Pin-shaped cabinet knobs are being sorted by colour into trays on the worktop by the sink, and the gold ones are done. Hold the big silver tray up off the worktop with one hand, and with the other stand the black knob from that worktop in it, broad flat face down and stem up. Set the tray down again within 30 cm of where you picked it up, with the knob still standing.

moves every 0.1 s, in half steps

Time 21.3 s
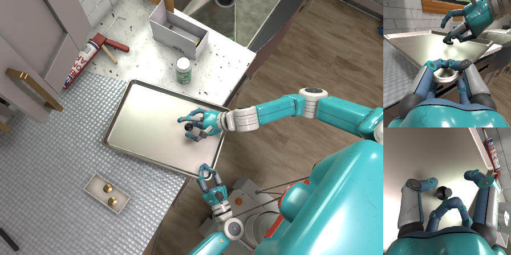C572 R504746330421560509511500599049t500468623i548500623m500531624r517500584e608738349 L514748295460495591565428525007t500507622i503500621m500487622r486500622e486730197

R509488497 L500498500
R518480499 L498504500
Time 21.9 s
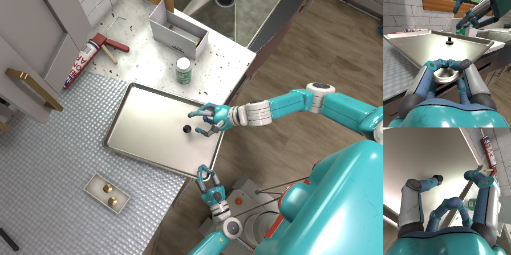C572 R515740334421560509511500599049t500468623i548500623m500531624r517500584e616737355 L513755295459495591564428526007t500507622i503500621m500487622r486500622e488733197

R587474546 L502532498
R587474548e590486532 L502526498
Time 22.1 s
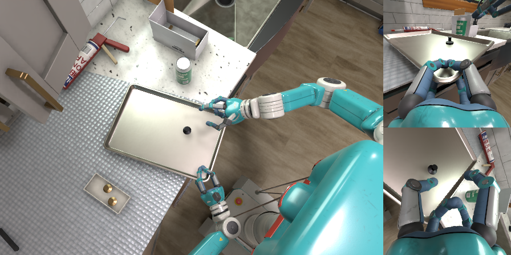C572 R524737339421560509511500599049t500468623i548500623m500531624r517500584e625735359 L513759295459496591564428526007t500507622i503500621m500487622r486500622e489734197

R587474548e593482526 L500516498
R587474548e597476523 L500510498505500507500
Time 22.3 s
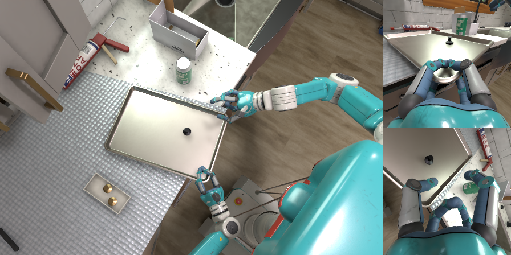C572 R530735343421560509511500599049t500468623i548500623m500531624r517500584e635734362 L513761295459495591565428526007t500507622i503500621m500487622r486500622e490735197

R582476545 L502504498
R570478539 L502502500
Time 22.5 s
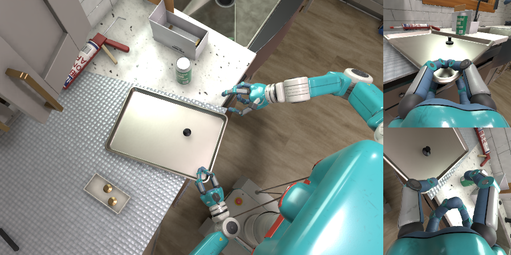C572 R542732349421560509511500599049t500468623i548500623m500531624r517500584e645730364 L513763295459496591565428526007t500507622i503500621m500487622r486500622e491735197

R552484527
R532490516
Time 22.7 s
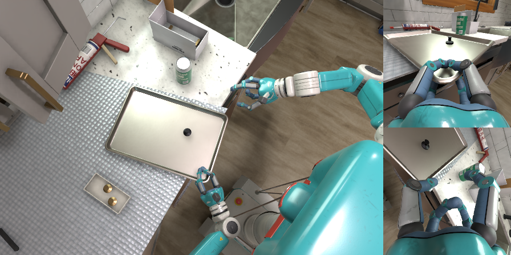C572 R547731352421560509511500599049t500468623i548500623m500531624r517500584e652727365 L513763295459496591565428526006t500507622i504500621m500487622r486500622e491736197

R515494507
hold
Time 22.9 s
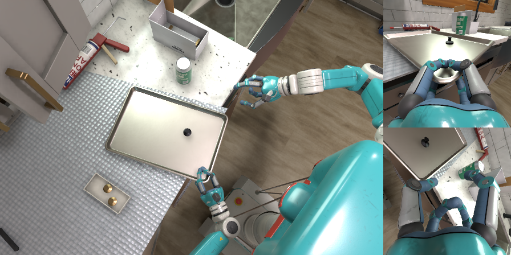C572 R549730353421560509511500599049t500468623i548500623m500531624r517500584e655726365 L513763295459496591565428526007t500507622i504500621m500487622r486500622e491736197

hold
R500498500
L500496498507500505500
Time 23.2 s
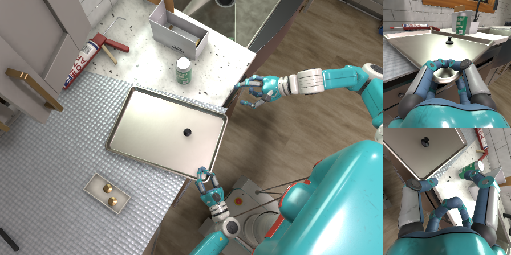C572 R549730354421560509511500599049t500468623i548500623m500531624r517500584e655726365 L513763295459495591565428526006t500507622i504500621m500487622r486500622e491736197

hold
hold
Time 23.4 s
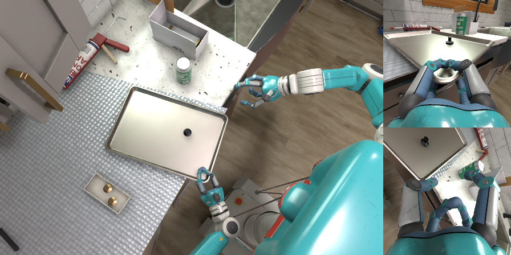C572 R549730354421560509511500599049t500468623i548500623m500531624r517500584e655726365 L513763295459495591565428525007t500507622i504500621m500487622r486500622e491736197

hold
L502496500498500500500i469500471m500534472
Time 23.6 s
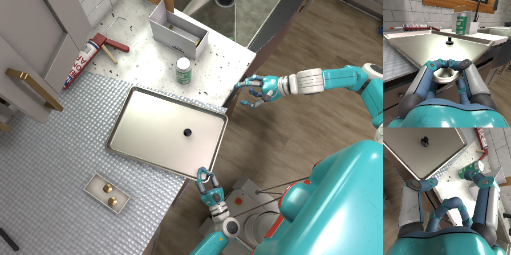C572 R549730354421560509511500599049t500468623i548500623m500531624r517500584e655726365 L513763295459496591565428526006t500507622i504500621m500487622r486500622e491736197

L500498500t500484488i478500481m500526481r526500481
L500498498502500502500t500508499i505500498m500501496r502500496
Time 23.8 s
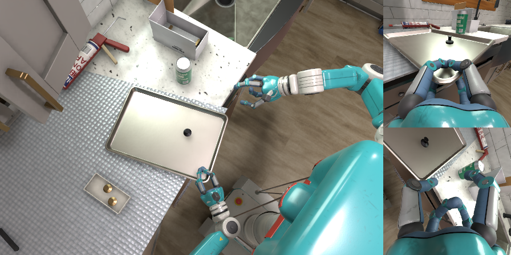C572 R549730354421560509511500599049t500468623i548500623m500531624r517500584e655726365 L513763295459498591564428527007t500507622i504500621m500487622r486500622e490735197

Lt500530502i532500503m500478501r478500501
Lt500530501i533500503m500471501r472500501
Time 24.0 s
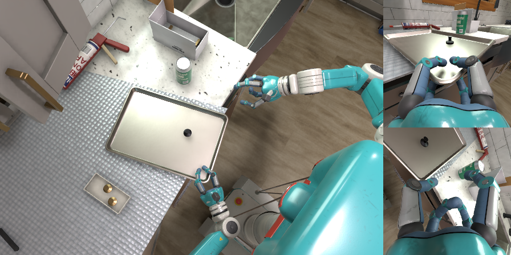C572 R549730354421560509511500599049t500468623i548500623m500531624r517500584e655726365 L513763295459497591564428527031t500523623i517500622m500479622r478500622e490735197

Lt500530500i536500502m500470501r471500501
L502498498500500500500t500513499i519500500m500485500r485500500
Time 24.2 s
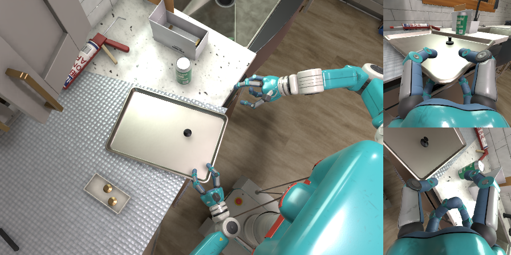C572 R549730354421560509511500599049t500468623i548500623m500531624r517500584e655726365 L513763295459496591565429526066t500540623i537500623m500460623r461500623e491735197

Lt500505500i508500500m500495500r495500500
Lt500499501i501500500m500501501
Lr501500500
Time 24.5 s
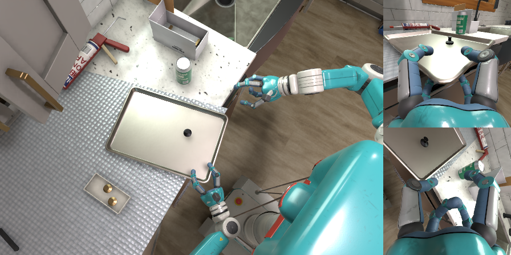C572 R549730354421560509511500599049t500468623i548500623m500531624r517500584e655726365 L513763295459497591565428527069t500541623i541500623m500459623r458500623e491735197

L500496500t500499500m500501500
Lr501500500
L500496498
L503496496
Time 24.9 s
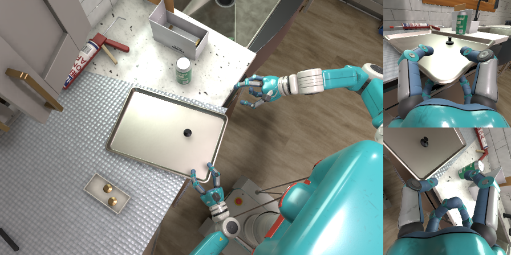C572 R549730354421560509511500599049t500468623i548500623m500531624r517500584e655726365 L513763295459497591565428527068t500541623i541500623m500459623r459500623e491735197

L503494496
L503494496
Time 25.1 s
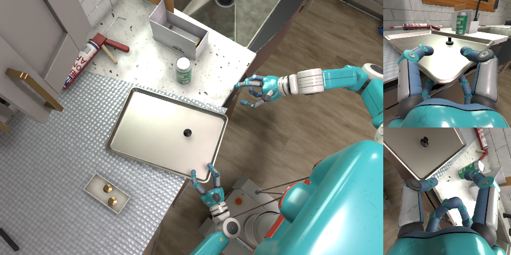C572 R549730354421560509511500599049t500468623i548500623m500531624r517500584e655726365 L513762294459497591565428526068t500541623i541500623m500459623r459500623e491735197

L501496494
L503496494
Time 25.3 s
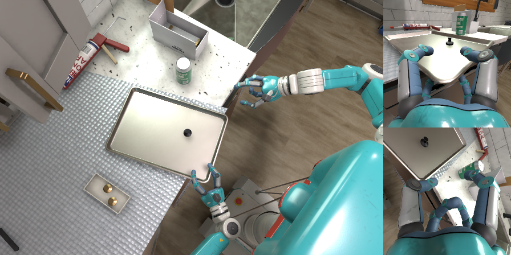C572 R549730354421560509511500599049t500468623i548500623m500531624r517500584e655726365 L513762294459497591565428527068t500541623i541500623m500459623r459500623e490735196

L503496492
L505496493
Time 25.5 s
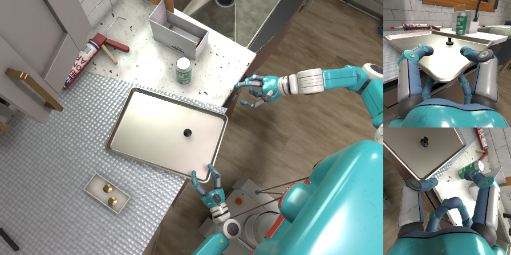C572 R549730354421560509511500599049t500468623i548500623m500531624r517500584e655726365 L514762293459497591565428527068t500541623i541500623m500459623r459500623e490735196

L505496493
L509496497
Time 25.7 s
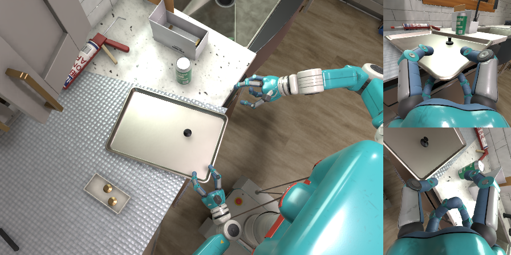C572 R549730354421560509511500599049t500468623i548500623m500531624r517500584e655726365 L514762293459497591565428527068t500541623i541500623m500459623r459500623e491735196

L516496503498500500500
L532496514494500499500
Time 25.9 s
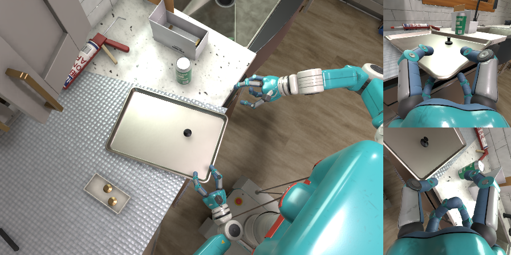C572 R549730354421560509511500599049t500468623i548500623m500531624r517500584e655726365 L516762293459497591565429527068t500541623i541500623m500459623r459500623e491736196

L547494522490500496500
L558494526490502496500
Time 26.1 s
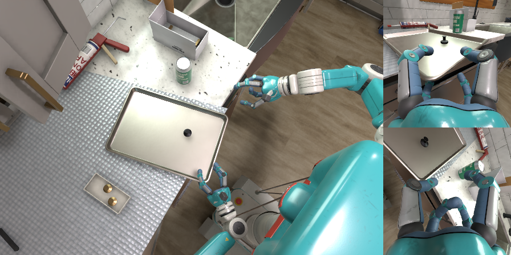C572 R549730354421560509511500599049t500468623i548500623m500531624r517500584e655726365 L520762295459501591564429529068t500541623i541500623m500459623r459500623e493738199

L562494529490502496500e529520544
L564494531489502496500
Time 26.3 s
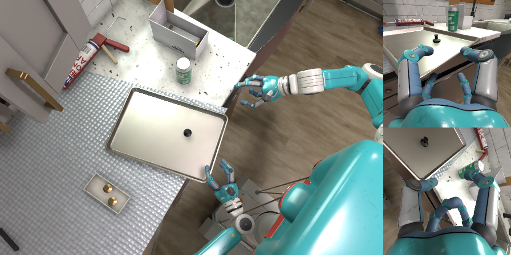C572 R549730354421560509511500599049t500468623i548500623m500531624r517500584e655726365 L527762298460505591563429531068t500541623i541500623m500459623r459500623e496740203

L561492533487500496500
L543484532481494493500
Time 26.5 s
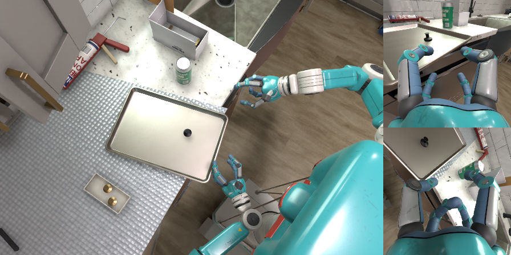C572 R549730354421560509511500599049t500468623i548500623m500531624r517500584e655726365 L533761302460510591562429535068t500541623i541500623m500459623r459500623e500742208

L525478533476488488500
L513472533472486485500
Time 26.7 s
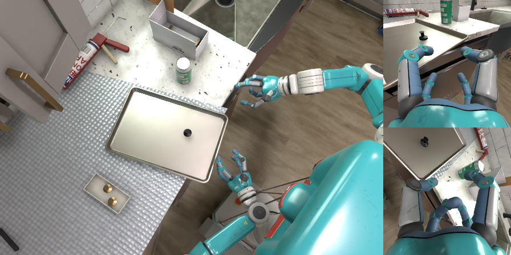C572 R549730354421560509511500599049t500468623i548500623m500531624r517500584e655726365 L536759306457520588557430544068t500541623i541500623m500459623r459500623e503744213

L506472534472486485500
L503472531472486485500
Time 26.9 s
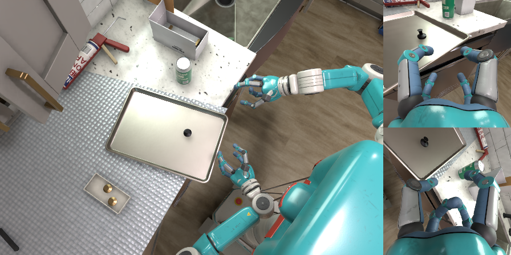C572 R549730354421560509511500599049t500468623i548500623m500531624r517500584e655726365 L537757308454528584552432551068t500541623i541500623m500459623r459500623e506744219

L501474529474484485500
L496480522481490491500
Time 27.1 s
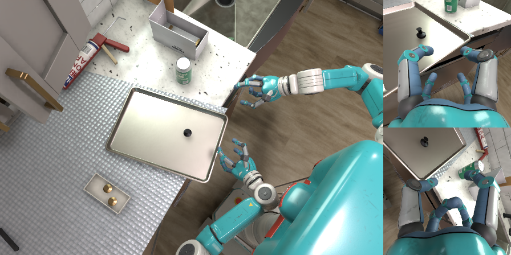C572 R549730354421560509511500599049t500468623i548500623m500531624r517500584e655726365 L537755311452539578545434561068t500541623i541500623m500459623r459500623e509743224

L489486516489494494500
L480494513
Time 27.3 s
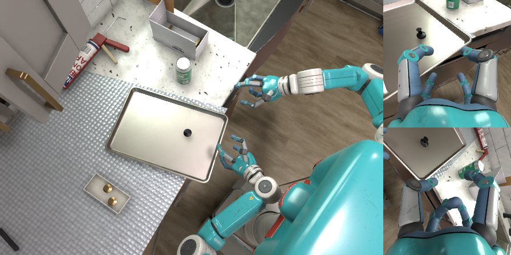C572 R549730354421560509511500599049t500468623i548500623m500531624r517500584e655726365 L536753314451546573540437567068t500541623i541500623m500459623r459500623e510742227

L474496512
L466498510
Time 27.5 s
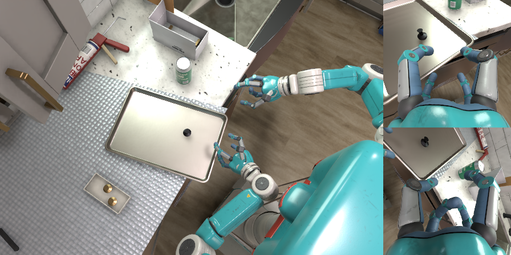C572 R549730354421560509511500599049t500468623i548500623m500531624r517500584e655726365 L533753315450547573539437567068t500541623i541500623m500460623r459500623e508741227

L457498513
L453498516
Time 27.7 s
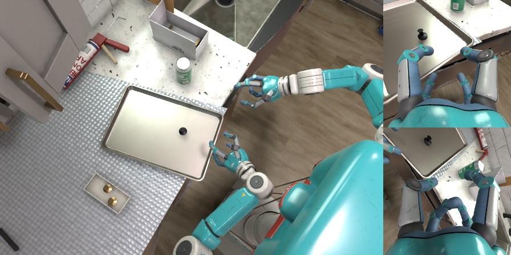C572 R549730354421560509511500599049t500468623i548500623m500531624r517500584e655726365 L529753317450547573539437567068t500541623i541500623m500459623r459500623e506740226

L453498516
L453498516
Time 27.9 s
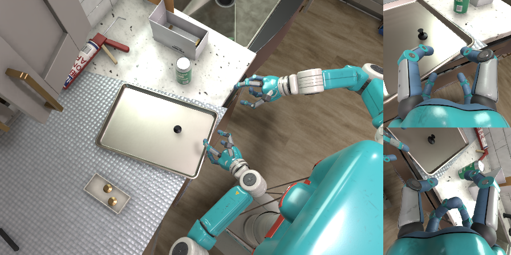C572 R549730354421560509511500599049t500468623i548500623m500531624r517500584e655726365 L524753318450547573539437567068t500541623i541500623m500460623r459500623e503739225

L451498516
L451498516m500499501
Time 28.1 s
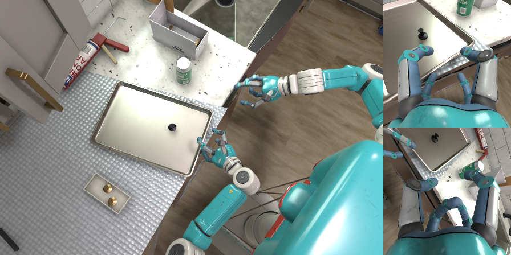C572 R549730354421560509511500599049t500468623i548500623m500531624r517500584e655726365 L518753320450547573539437567068t500541623i541500623m500460623r459500623e501737224

L453498514
L463498512
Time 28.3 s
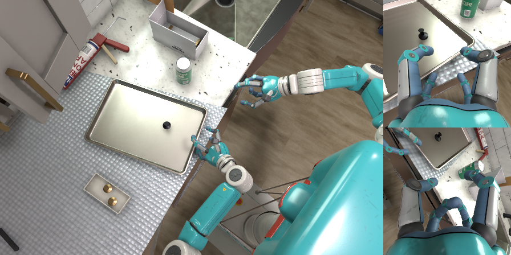C572 R549730354421560509511500599049t500468623i548500623m500531624r517500584e655726365 L513753322450547573539437567067t500541623i541500623m500460623r459500623e498735224

L472498509
L493490503
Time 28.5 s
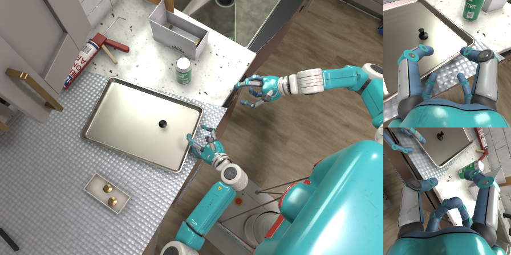C572 R549730354421560509511500599049t500468623i548500623m500531624r517500584e655726365 L511753322450547573540437567067t500541623i541500623m500460623r459500623e497734223

L513480494m500498500
L537462488m500499500
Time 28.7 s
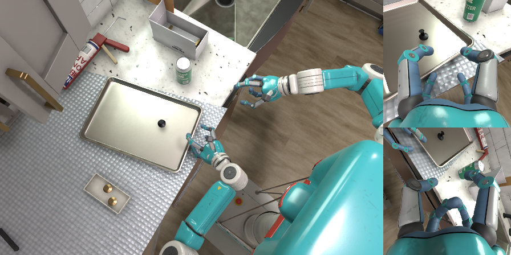C572 R549730354421560509511500599049t500468623i548500623m500531624r517500584e655726365 L510752323450547573540437567068t500541623i541500623m500459624r459500623e497734224

L554448483e517504519
L549452484m500501500
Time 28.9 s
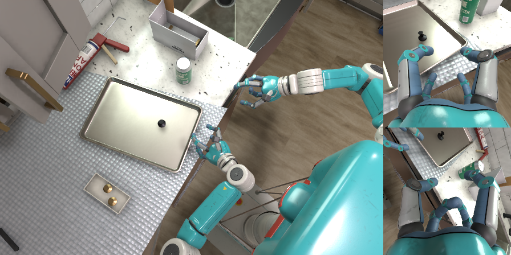C572 R549730354421560509511500599049t500468623i548500623m500531624r517500584e655726365 L515748321450547573540437567069t500541623i541500623m500459624r459500623e498734226

L535466488
L517480493
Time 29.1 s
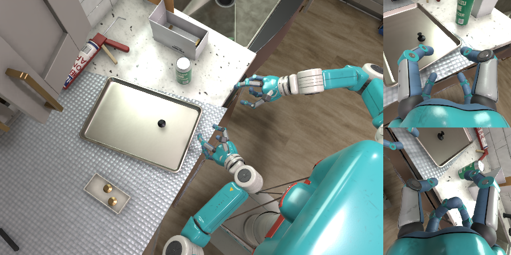C572 R549730354421560509511500599049t500468623i548500623m500531624r517500584e655726365 L520743319450547573540437567068t500541623i541500623m500459624r459500623e500734228

hold
L504496499
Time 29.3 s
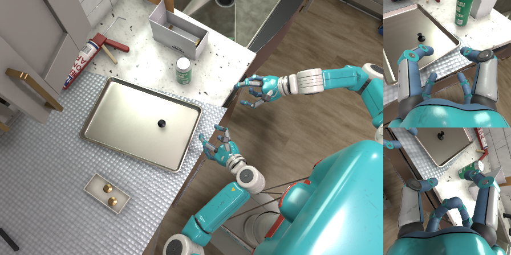C572 R549730354421560509511500599049t500468623i548500623m500531624r517500584e655726365 L521742319450547573540437567068t500541623i541500623m500459624r459500623e500734228

hold
hold
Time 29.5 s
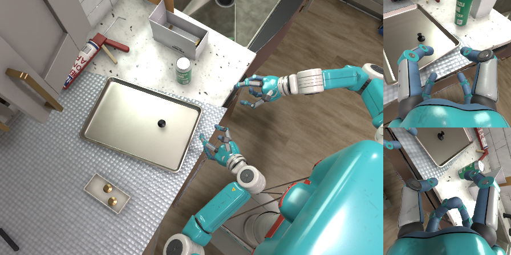C572 R549730354421560509511500599049t500468623i548500623m500531624r517500584e655726365 L521742319450547573540437567068t500541623i541500623m500459624r459500623e500734228

hold
hold
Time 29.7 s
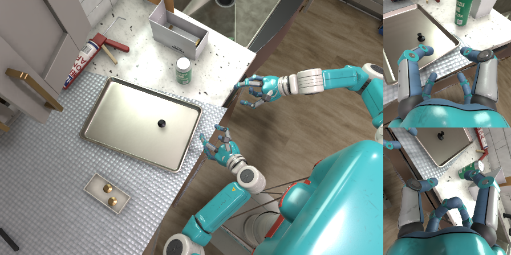C572 R549730354421560509511500599049t500468623i548500623m500531624r517500584e655726365 L521742319450547573540437567068t500541623i541500623m500459624r459500623e500734228

hold
hold
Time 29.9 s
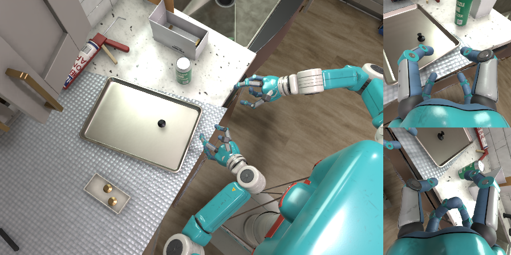C572 R549730354421560509511500599049t500468623i548500623m500531624r517500584e655726365 L521742319450547573540437567068t500541623i541500623m500459624r459500623e500734228

hold
hold
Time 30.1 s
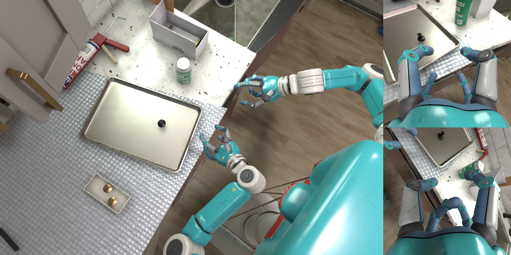C572 R549730354421560509511500599049t500468623i548500623m500531624r517500584e655726365 L521742319450547573540437567068t500541623i541500623m500459624r459500623e500734228

done
